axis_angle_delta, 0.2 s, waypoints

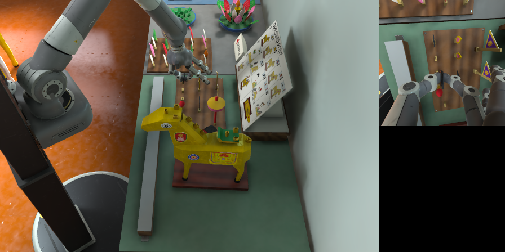R 638 75 122, 12 -3 -99, 73 -68 11, 0, tips 0 -11 175, 30 113 166, 0 8 178, -30 113 166. Base. Camera -23 -949 1266, 35 52 -78, 82 -57 -1

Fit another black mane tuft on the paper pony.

position: -1.5 -6.6 6.1; rotation: 0.03 0.56 -0.83 17.5; thumb: 0.0 2.0 -1.0; index: 0.0 -1.3 0.8; middle: 0.0 -3.1 -1.8; ring: 0.0 -1.3 0.8
base: 0.0 0.0 -0.1
